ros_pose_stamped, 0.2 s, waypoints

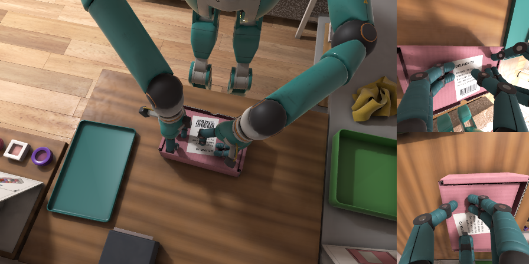R 583 -85 86, 3 4 -100, -99 12 -3, 18, tips 0 -18 145, 12 17 146, -12 18 147. L 592 8 94, -2 -45 -89, -12 -88 45, 30, tips 0 24 145, 12 -23 146, -12 -23 146. Base. Camera 861 19 817, -39 -6 -92, -14 99 -1
right_pose: {position: {x: 0.5826, y: -0.0855, z: 0.0860}, orientation: {x: -0.663, y: 0.748, z: 0.004, w: 0.026}}
right_gripper: {position: 0.0184}
right_thumb: {thumb_x: 0.0000, thumb_y: -0.0184, thumb_z: 0.1452}
right_index: {index_x: 0.0115, index_y: 0.0167, index_z: 0.1461}
right_middle: {middle_x: -0.0115, middle_y: 0.0175, middle_z: 0.1467}
left_pose: {position: {x: 0.5919, y: 0.0083, z: 0.0939}, orientation: {x: 0.971, y: -0.060, z: 0.005, w: 0.232}}
left_gripper: {position: 0.0300}
left_thumb: {thumb_x: 0.0000, thumb_y: 0.0243, thumb_z: 0.1452}
left_index: {index_x: 0.0115, index_y: -0.0230, index_z: 0.1463}
left_middle: {middle_x: -0.0115, middle_y: -0.0228, middle_z: 0.1464}
base: {forward: 0.0000, left: 0.0000, turn_left: 0.000}

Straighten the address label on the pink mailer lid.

right_pose: {position: {x: 0.5834, y: -0.0855, z: 0.0801}, orientation: {x: -0.664, y: 0.748, z: 0.005, w: 0.028}}
right_gripper: {position: 0.0186}
right_thumb: {thumb_x: 0.0000, thumb_y: -0.0180, thumb_z: 0.1456}
right_index: {index_x: 0.0115, index_y: 0.0174, index_z: 0.1469}
right_middle: {middle_x: -0.0115, middle_y: 0.0172, middle_z: 0.1466}
left_pose: {position: {x: 0.5925, y: 0.0074, z: 0.0898}, orientation: {x: 0.971, y: -0.059, z: 0.003, w: 0.232}}
left_gripper: {position: 0.0352}
left_thumb: {thumb_x: 0.0000, thumb_y: 0.0245, thumb_z: 0.1453}
left_index: {index_x: 0.0115, index_y: -0.0271, index_z: 0.1476}
left_middle: {middle_x: -0.0115, middle_y: -0.0273, middle_z: 0.1474}
base: {forward: 0.0001, left: 0.0000, turn_left: 0.000}
